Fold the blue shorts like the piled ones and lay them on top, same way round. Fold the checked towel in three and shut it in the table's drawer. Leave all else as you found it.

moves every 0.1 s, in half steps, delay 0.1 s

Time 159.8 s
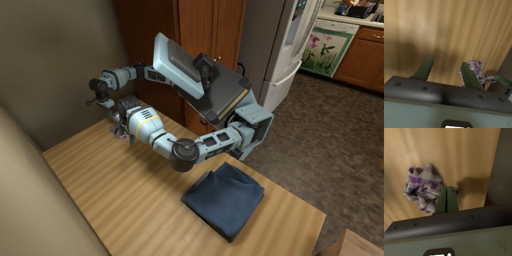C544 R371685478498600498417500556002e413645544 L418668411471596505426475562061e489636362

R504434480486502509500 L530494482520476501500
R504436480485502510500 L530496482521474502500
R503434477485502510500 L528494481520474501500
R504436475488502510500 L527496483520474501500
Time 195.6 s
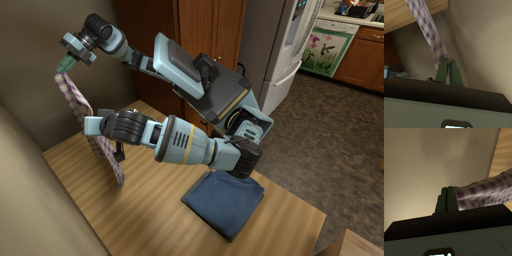C544 R379579414438550439519585550002e419607501 L418597362421539547439444444008e531609339

R495498502487512486500 L487460486473496513500e487486516
R495498502488510485500 L489458487472496515500e485486515
R495498502488510485500 L490456488474498516500e485484515
R494500499487512486500 L490458488475498514500e486484518
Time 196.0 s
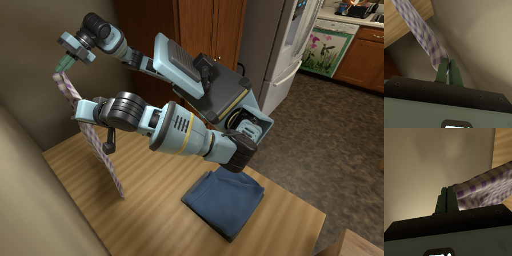C544 R378579414439551440532586540002e419606500 L415588359416539537447427457007e528606342

R496500500487512486500 L491458486475496514500e492484516
R497500501490508488500 L493466492478496511500e491486513
R497498501493506492500 L497474494485498508500e493492510
L497486496
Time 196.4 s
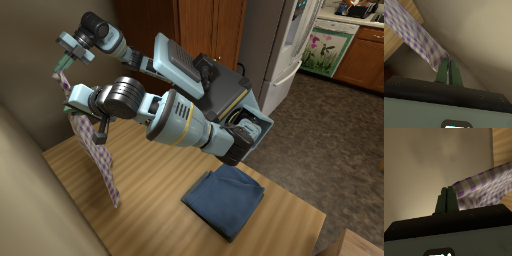C544 R377579414439552440543585530002e419607499 L414580356412538529454416470006e525603345

L498496499497500501500
hold
hold
hold
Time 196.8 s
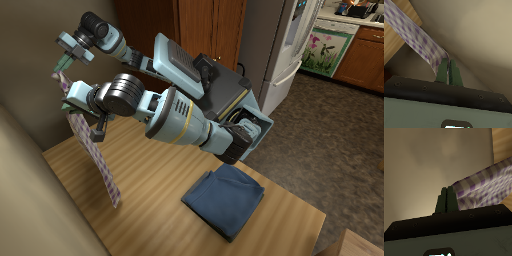C544 R377579414439552440544585529002e419606499 L413579356412538528455415472006e525602346

hold
hold
hold
hold
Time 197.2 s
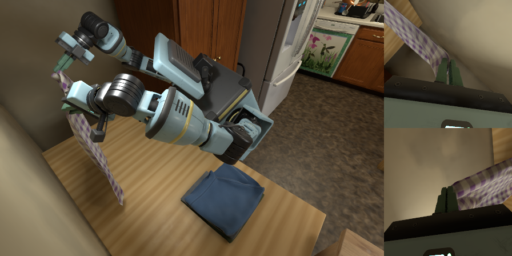C544 R377579414439552440544585529002e419606499 L413579356412538528455415472006e525602346

hold
hold
hold
hold
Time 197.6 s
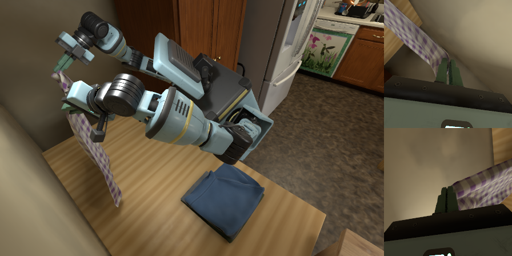C544 R377579414439552440544585529002e419606499 L413579356412538528455415472006e525602346

hold
hold
hold
hold
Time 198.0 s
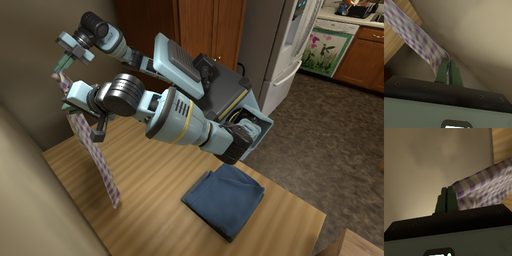C544 R377579414439552440544585529002e419606499 L413579356412538528455415472006e525602346

hold
hold
hold
hold
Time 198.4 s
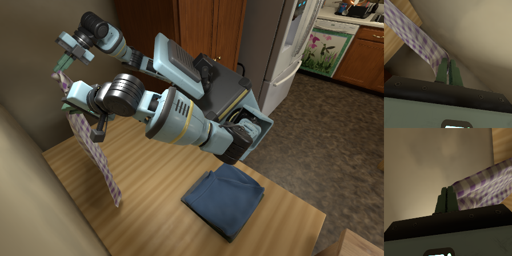C544 R377579414439552440544585529002e419606499 L413579356412538528455415472006e525602346

hold
hold
hold
hold
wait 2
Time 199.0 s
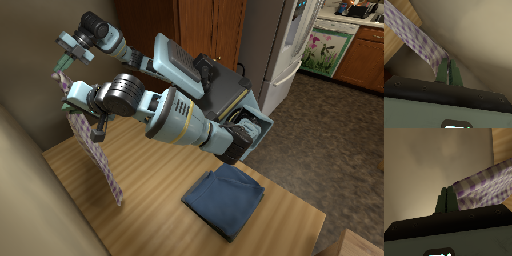C544 R377579414439552440544585529002e419606499 L413579356412538528455415472006e525602346

hold
hold
hold
hold
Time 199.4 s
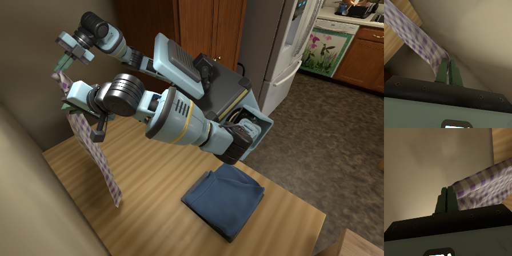C544 R377579414439552440544585529002e419606499 L413579356412538528455415472006e525602346

hold
hold
hold
R488512496497500501500 L493510492
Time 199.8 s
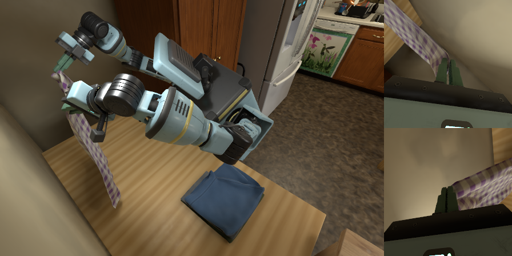C544 R377579414439552440544585529002e419606499 L413579356412538528455415472006e525602346

R477524492e491514509 L486522484499498502500
R475534491499500502500 L484534483498498504500
R486536497 L492538489
R507536508502498496500 L510536503502500496500
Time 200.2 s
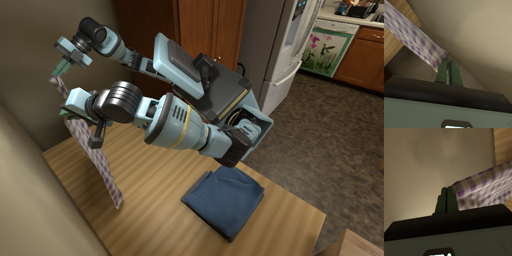C544 R373583412439551440543586528002e418609500 L411583353411537527456414472006e524605344

R528532519505498491500 L529532518506500492500
R543530530507498488500 L546528529508500489500e535510476
R553528532509496487500 L553528532507500488500e535520473
R553526532509496487500 L551526532507500488500e528522476
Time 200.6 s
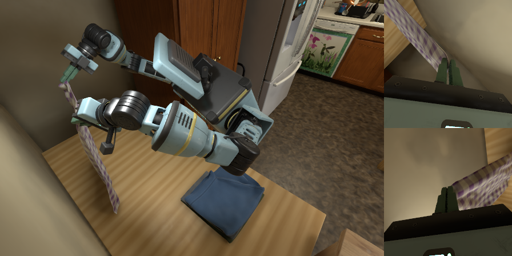C544 R378591416442555440547583531002e415613505 L417591357413540528453418469006e531608340

R549524531509496487500 L549524531507500486500
R548520530509494487500 L548520530509502487500
R547518531509494487500 L548516530509502487500e521514486
R548518530510494485500 L549516528507500486500e515516488
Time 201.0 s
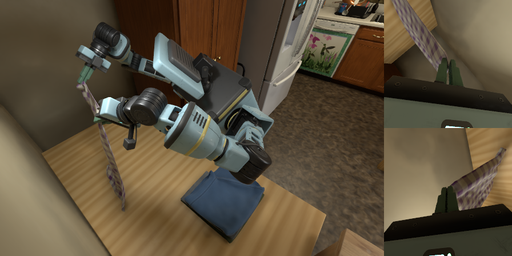C544 R389596423449564442553576538002e414614510 L427596364417546530445424464007e537611335

R548516530510494485500 L548518530507500486500e514520487
R548516530509494487500 L549516531507500486500
R548516530511494488500 L549516531508500484500
R547518531512492486500e503494515 L549516531508500484500
